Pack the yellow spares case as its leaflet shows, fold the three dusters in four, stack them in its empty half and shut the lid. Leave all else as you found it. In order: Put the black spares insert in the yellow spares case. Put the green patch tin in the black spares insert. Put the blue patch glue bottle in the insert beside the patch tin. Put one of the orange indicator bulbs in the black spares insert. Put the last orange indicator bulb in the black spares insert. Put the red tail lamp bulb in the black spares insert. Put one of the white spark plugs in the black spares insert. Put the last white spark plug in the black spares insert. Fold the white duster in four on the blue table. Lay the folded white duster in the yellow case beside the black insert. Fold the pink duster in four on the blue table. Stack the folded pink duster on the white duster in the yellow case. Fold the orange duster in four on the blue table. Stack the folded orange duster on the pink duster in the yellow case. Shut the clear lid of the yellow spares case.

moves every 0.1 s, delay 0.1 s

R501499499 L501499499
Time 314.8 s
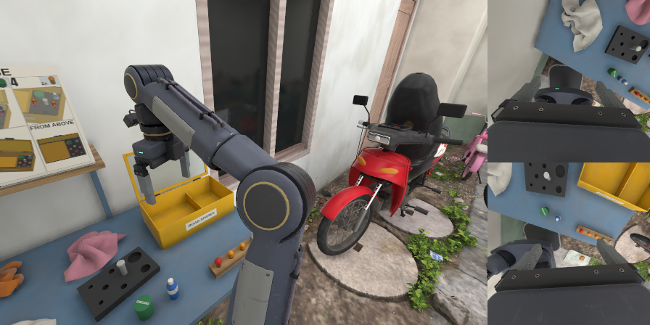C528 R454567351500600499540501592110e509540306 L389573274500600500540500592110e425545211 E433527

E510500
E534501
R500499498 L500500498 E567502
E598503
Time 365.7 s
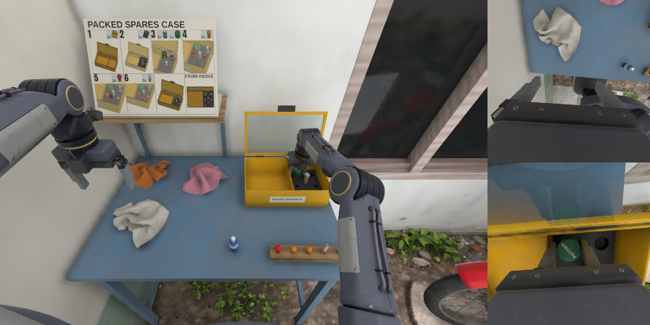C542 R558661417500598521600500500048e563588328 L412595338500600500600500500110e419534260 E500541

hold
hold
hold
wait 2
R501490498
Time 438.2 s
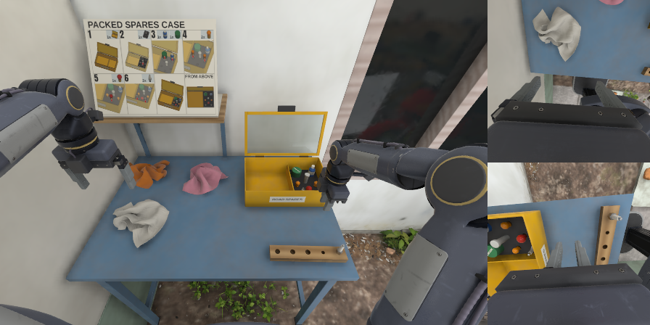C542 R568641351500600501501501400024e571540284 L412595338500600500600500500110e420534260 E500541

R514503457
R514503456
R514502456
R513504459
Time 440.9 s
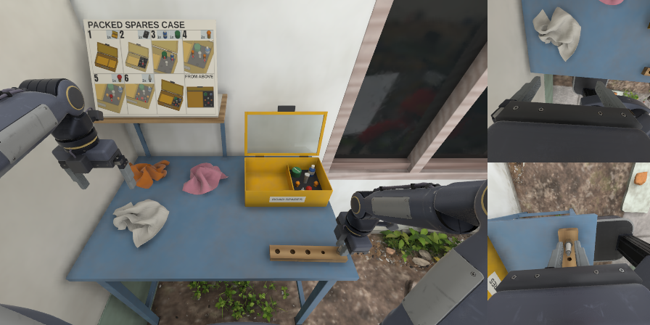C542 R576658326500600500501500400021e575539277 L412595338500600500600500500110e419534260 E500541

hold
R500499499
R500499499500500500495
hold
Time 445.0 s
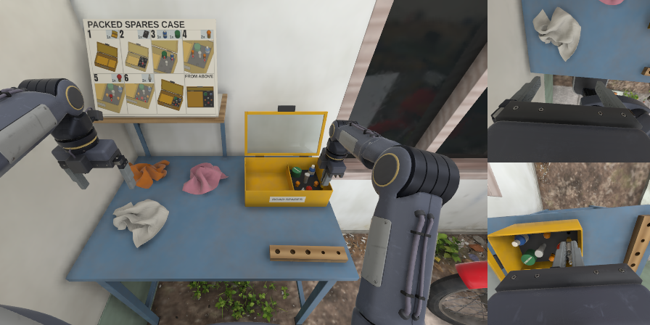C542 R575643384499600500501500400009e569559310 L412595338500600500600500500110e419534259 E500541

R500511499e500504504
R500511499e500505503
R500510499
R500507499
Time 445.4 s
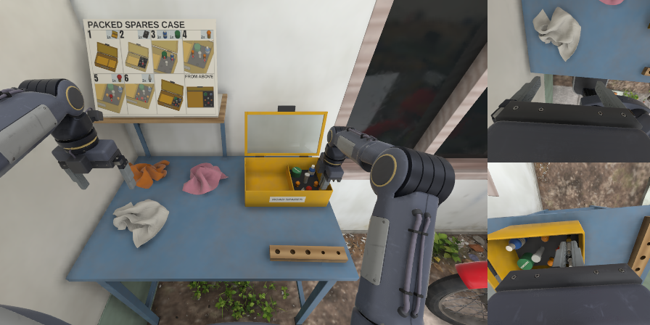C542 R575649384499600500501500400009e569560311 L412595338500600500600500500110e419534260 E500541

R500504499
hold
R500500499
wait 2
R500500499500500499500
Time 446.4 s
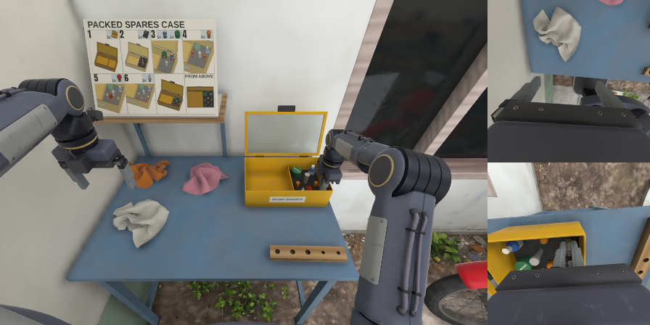C542 R575651384500600500501500400009e569561312 L412595338500600500600500500110e419534260 E500541

R500504499
R500505499
R500504499
R500504499
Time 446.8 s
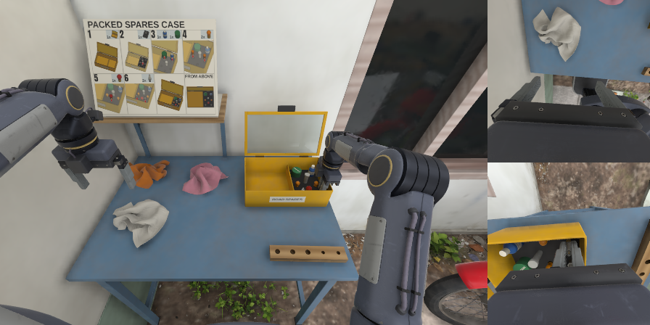C542 R575653384500600500501500400009e569562312 L412595338500600500600500500110e419534260 E500541

R500504499
R500503499
hold
hold
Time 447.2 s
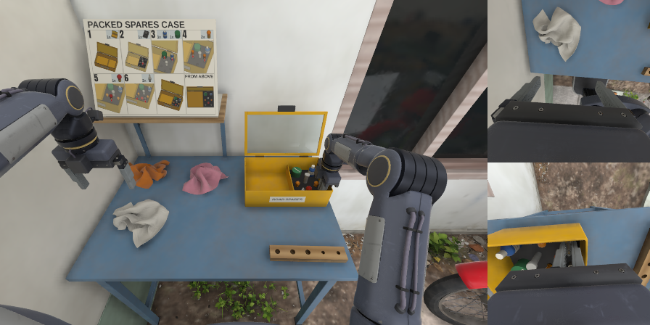C542 R575655384500600500501500400009e569562313 L412595338500600500600500500110e419534260 E500541

hold
R500501499
R500503499
R500504499
R500503499
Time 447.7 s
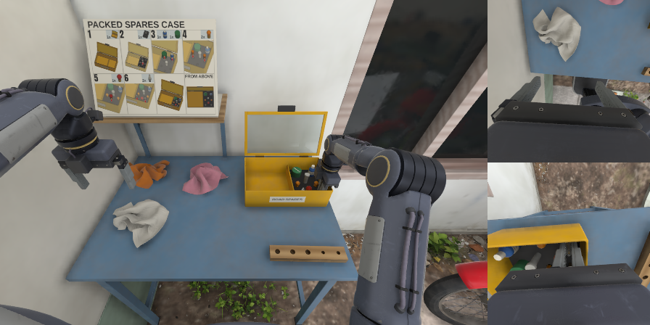C542 R575656384500600500501500400009e569563313 L412595338500600500600500500110e419534260 E500541

R500503499
R500504499
R500504499
R500503499
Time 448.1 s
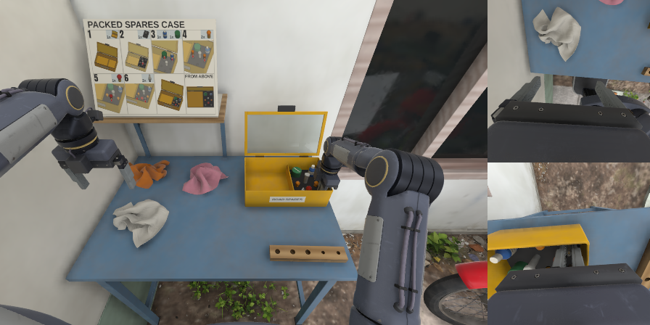C542 R575657384500600500501500400009e569563314 L412595338500600500600500500110e420534260 E500541

hold
hold
R500501499499500500506
R500500499
hold
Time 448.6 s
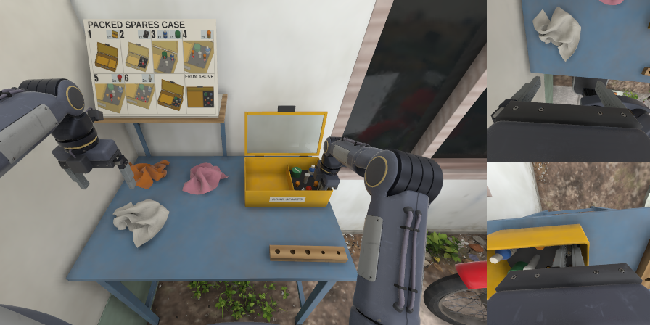C542 R575657384500600499501499400009e569564314 L412595338500600500600500500110e420534260 E500541

hold
hold
hold
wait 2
R500490499
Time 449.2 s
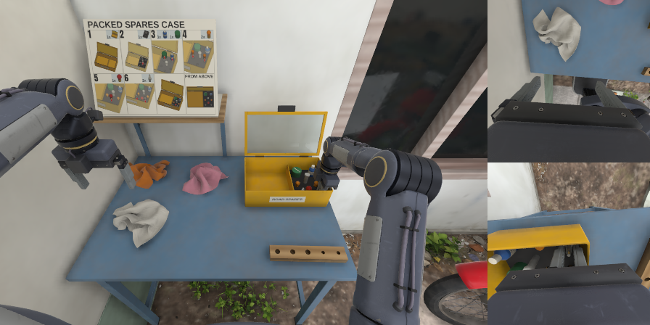C542 R575658384500600499501499400015e569564314 L412595338500600500600500500110e419534260 E500541

R500481499
R500478499
R500480499500500500507
R498477500
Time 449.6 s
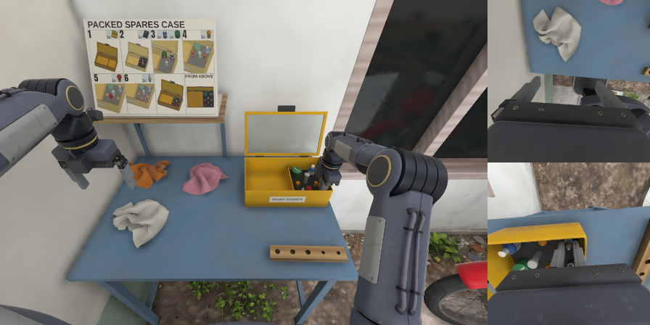C542 R575650384500600499501499400015e568560312 L412595338500600500600500500110e419534260 E500541

R496475502500501500515
R495474503
R495476502
R497485500
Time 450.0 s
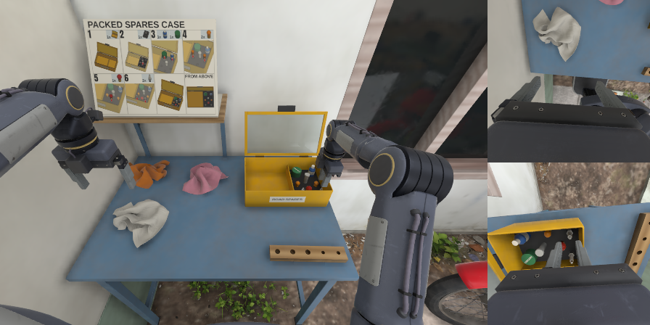C542 R573640385500600500500500400030e567558310 L412595338500600500600500500110e419534260 E500541

hold
hold
hold
hold
hold
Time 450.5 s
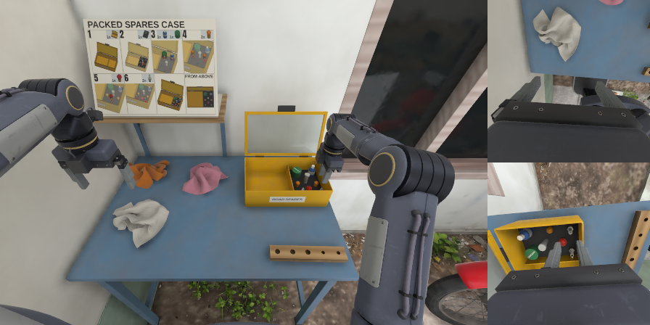C542 R573637385500600499500499400030e567558310 L412595338500600500600500500110e419534260 E500541

L501499499
L503499498 B500502500
L505500498 B501504500
L505500498 B501506500
L506500498 B501507500
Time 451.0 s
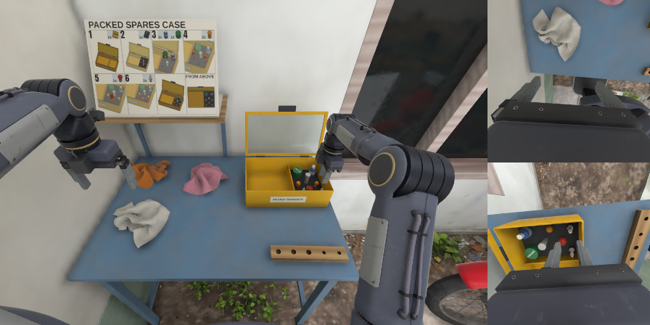C542 R573638385500600499500499400030e567558310 L413595337500600500600500500110e419534259 E500541

L508499497 B501508500
L510499498 B502509501
L511499498 B502510501
R500499500 L511500498 B502512500
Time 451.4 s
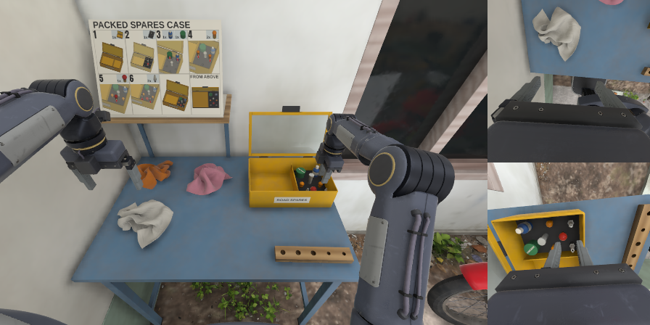C542 R573638385500600499500499400030e567558310 L418595337500600500600500500110e420534258 E500541

L513499496 B502513500
L514499496 B502514501
L515499497 B502515501
L515500497 B503515501
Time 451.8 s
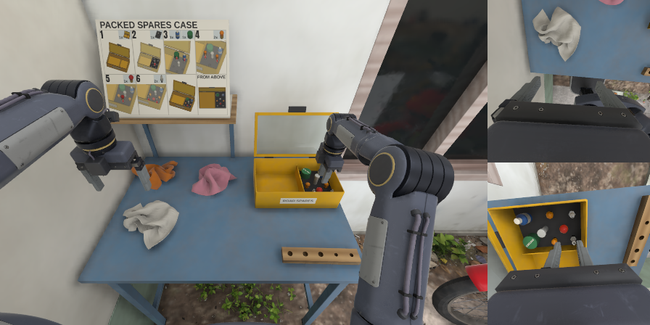C542 R573637385500600499500499400030e566558310 L424594336500600500600500500110e420534258 E500541

L515500496 B503515501
L517499497 B503516500
L516499496 B503516500
L517500496 B503516501
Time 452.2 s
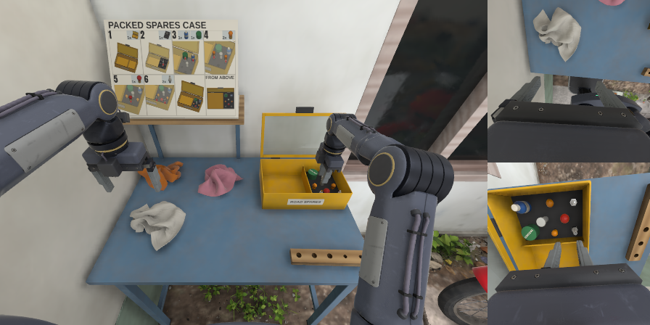C542 R573637385500600499500499400030e567558310 L431594335500600500600500500110e420534257 E500541

L516500497 B502516501
L516499497 B502516501
L516499496 B503516501
L515500496 B503515501
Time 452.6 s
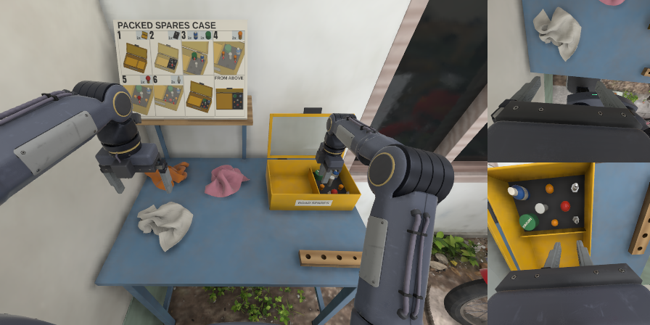C542 R573637385500600499500499400030e567558310 L438594334500600500600500500110e420533257 E500541

L513500497 B502514500
L514499497 B502513500
L513499497 B502512501
L511499497 B502511501
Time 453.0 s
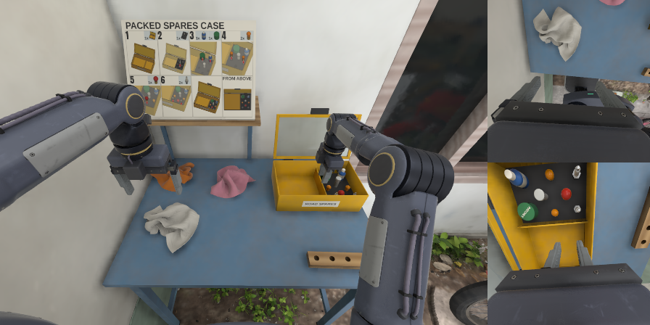C542 R573637385500600499500499400030e567558310 L444595333500600500600500500110e421533258 E500541

L510499497 B502510500
L508499498 B501509500
L507500498500501500500 B501507500
L506500497 B501506500
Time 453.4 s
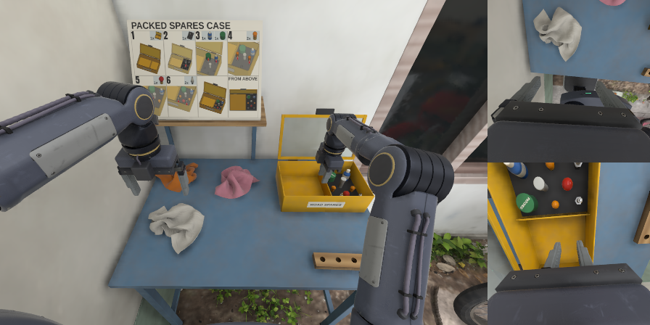C542 R573637385500600499500499400030e567558310 L448595332500600500600500500110e421533258 E500541

L505499498 B501504501
L503499499 B501503501
hold
hold
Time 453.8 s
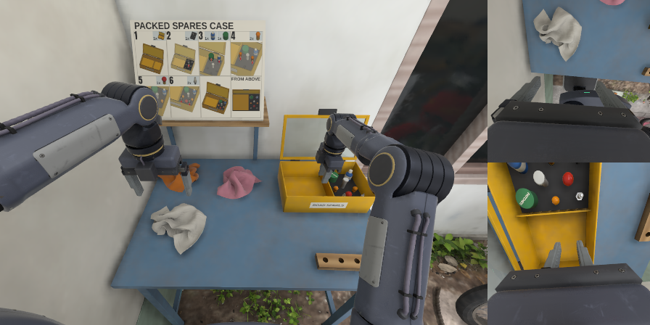C542 R573637385500600499500499400030e567558310 L449595332500600500600500499110e421533258 E500541

hold
R498499496500497500500
R495499493500493500500
R491499490500488500500
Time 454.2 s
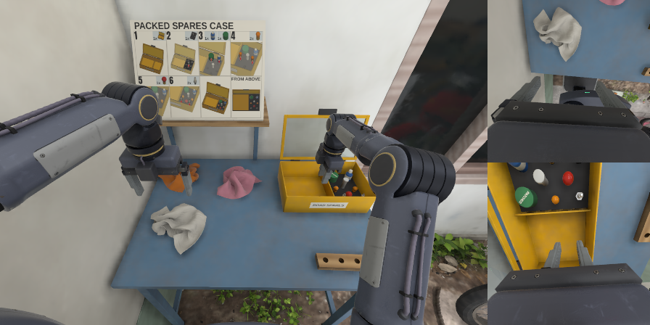C542 R572637384500600499505499400030e567557309 L449595332500600500600500499110e421533259 E500541

R490498488500485500500
R489498487500484500500
R489498486500484500500
R489499486500484500500
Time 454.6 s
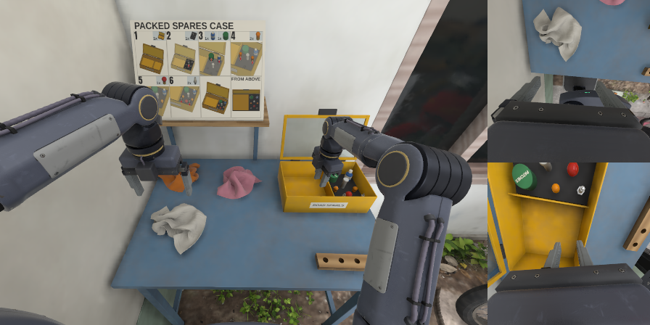C542 R567637379500600499528499404030e567553305 L449595332500600500600500499110e421533259 E500541

R489499487500484500503
R489499487500484500500
R489498486500484500500
R489498486500484500500
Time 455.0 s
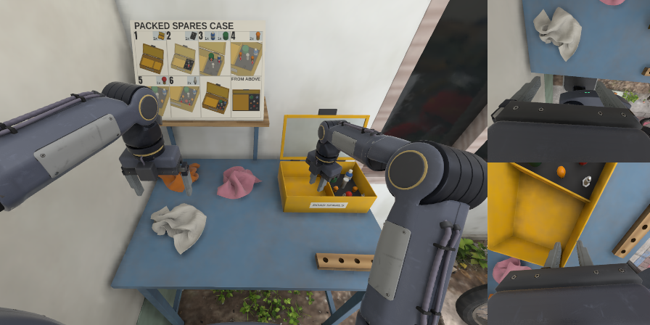C542 R562637373501600500551499414030e567549300 L449595332500600500600500499110e421533259 E500541

R489498487500484501500
R489499487500484501500
R490499486500484500500
R489499486500484500500
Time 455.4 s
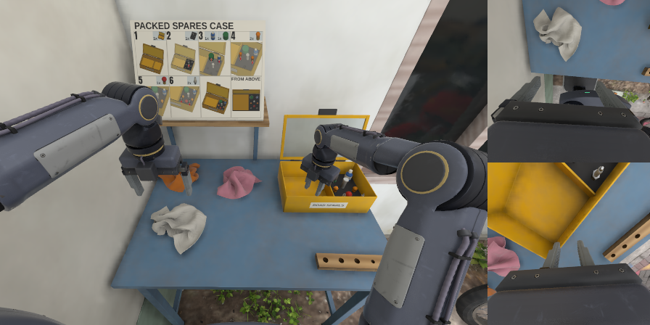C542 R557637368500600500571500429033e568546296 L449595332500600500600500499110e421533259 E500541

R489498487500485500500
R489498487500485500503
R489499487500484500500
R489499486500484500500
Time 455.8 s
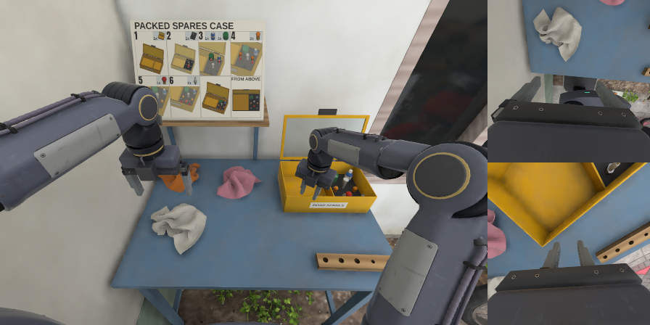C542 R553636363500600500585500448036e569544293 L449595332500600500600500499110e421533259 E500541

R488499486500484500500
R482500486501484498500
R475502486503484497500
R471503485504484497500
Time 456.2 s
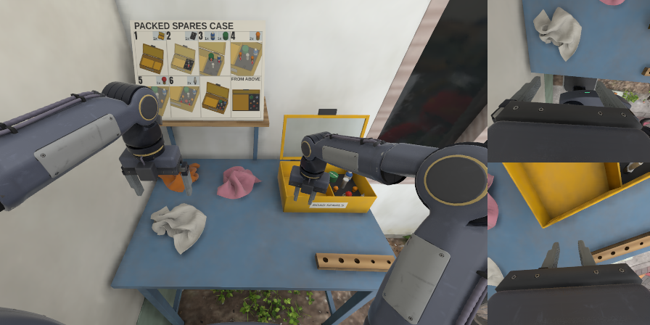C542 R545637357502600503596499471036e568542290 L449595332500600500600500499110e421533259 E500541

R471503485504483497500
R470502485504483497500
R471502485504483497500
R471503485504483497500
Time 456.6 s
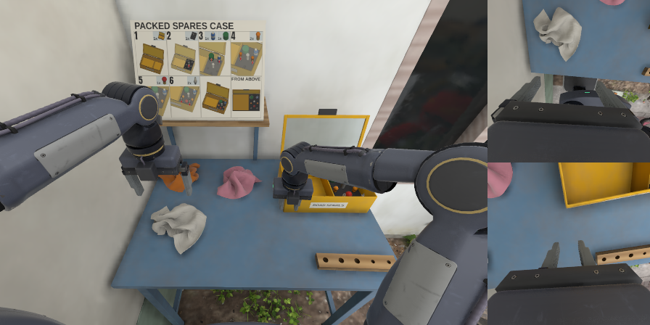C542 R532638350506599510600495496036e564540287 L449595332500600500600500499110e422533259 E500541

R473503486504485497500
R484501491502491499500
R495500496
hold
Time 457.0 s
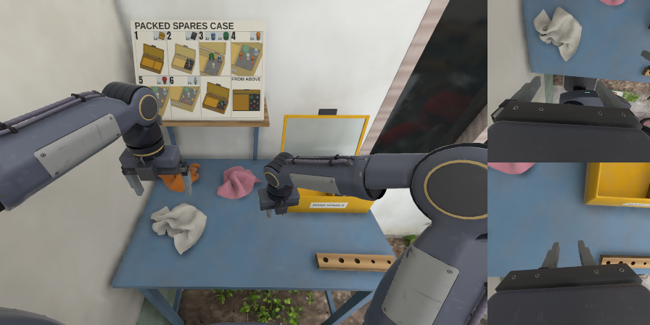C542 R524639347506599514599492511036e562539287 L449595332500600500600500499110e422533259 E500541

R501500499500500500500
R498499498500499499500
R487500493502493498500
R476502488503486498500
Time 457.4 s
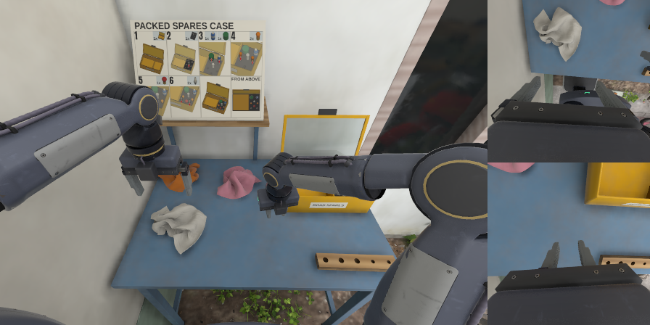C542 R522639346507599516598491515036e560539286 L449595332500600500600500499110e421533259 E500541

R471503485504483497500
R470503485504483497500
R470503485504483497500
R470503485504483497500
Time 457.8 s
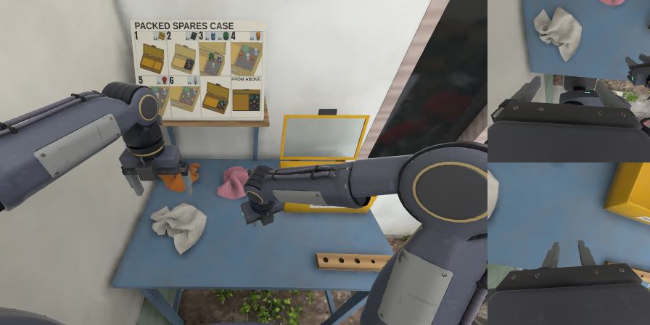C542 R509641340506597523591485539036e555538287 L449595332500600500600500499110e422533259 E500541

R470502484504483497500e487501503
R470502485504483497500
R469505487505485494500
R466507490506487492500
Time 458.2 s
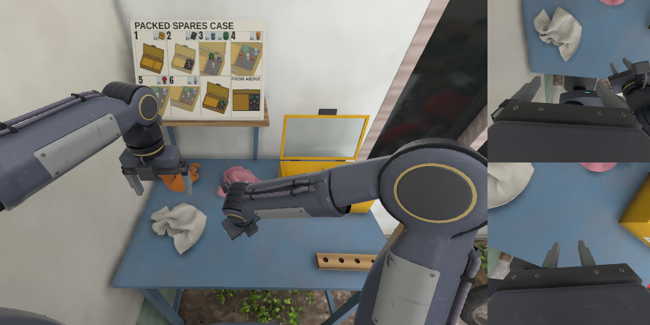C542 R495643334506595531577476559036e547538288 L449594332500600500600500499110e421533259 E500541

R465508491507489491500
R466508491506489491500
R466508491506488491500
R466508491506489491500
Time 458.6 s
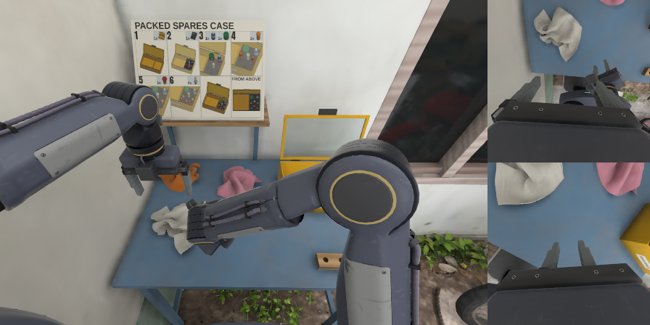C542 R480647330513590541561460569036e529542290 L449594332500600500600500499110e422533259 E500541

R466508491507489491500
R466508491507488491500
R467507491506489491500
R466507491506489490500
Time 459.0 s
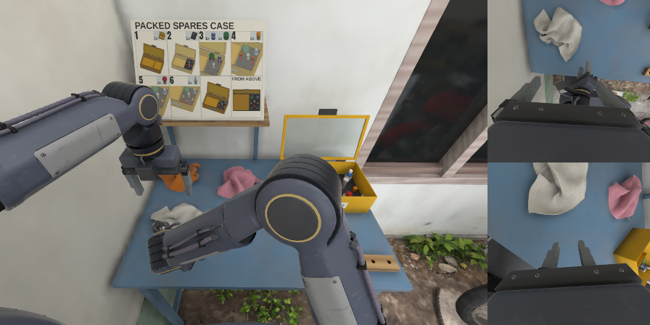C542 R464650327518583552542445573036e511548288 L449594332500600500600500499110e422533259 E500541

R465508491506488490500
R468508491506489492500
R476508494504493495500
R487509498
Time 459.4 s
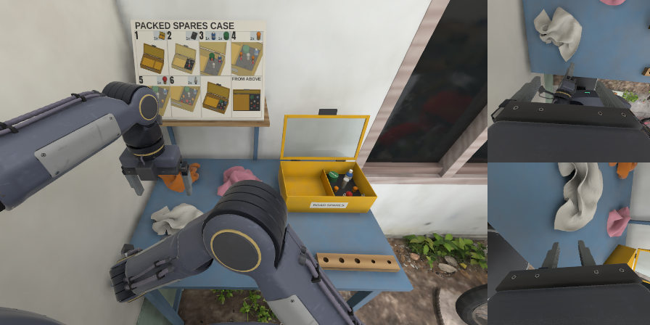C542 R451654324520577561523436573036e497556284 L449594332500600500600500499110e422533259 E500541

R491509500
R491509499e491511504
R491509499
R492509499
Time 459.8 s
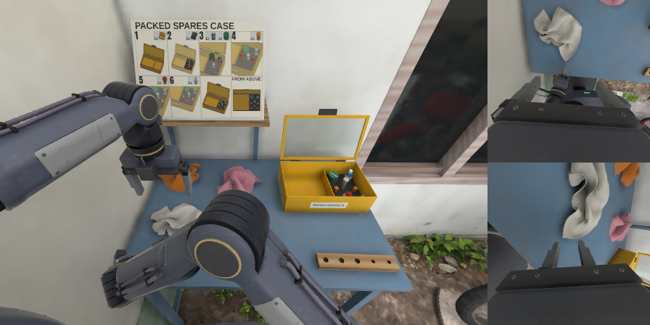C542 R446659324520577561523436573036e492561285 L449595332500600500600500499110e422533259 E500541

R493506499
R496504499
hold
R500500499
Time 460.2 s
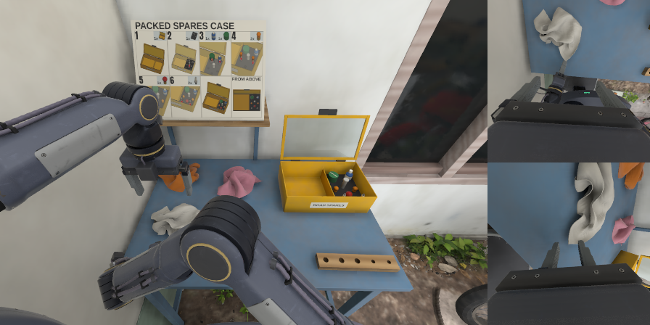C542 R444661324520577561523436573036e490563285 L449595332500600500600500499110e422533259 E500541

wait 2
R502504503
R504509507
R505510509
R504509508
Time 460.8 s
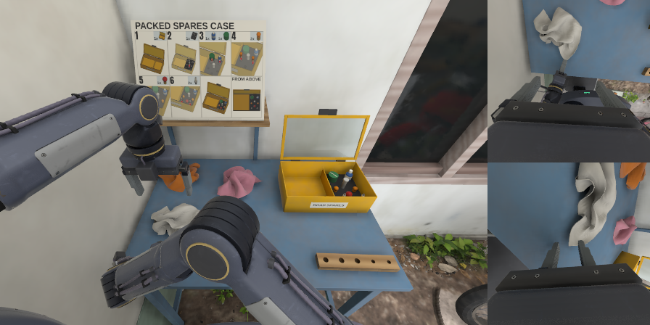C542 R445664326520577561523436573036e490565287 L449595332500600500600500499110e422533259 E500541

R503505507
R503501507
R504500509
R504500509
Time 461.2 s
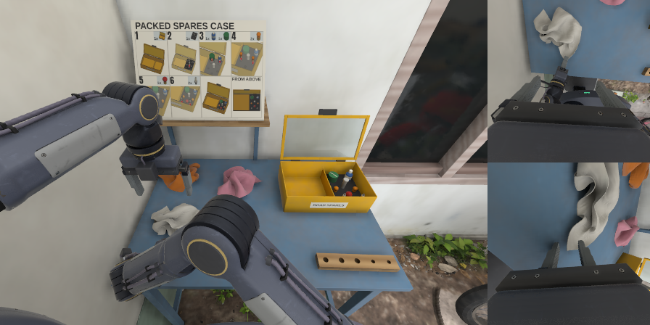C542 R446666329520577561523436573036e490566289 L449595332500600500600500499110e422533259 E500541

R504500508
R503500507
R502500504
hold
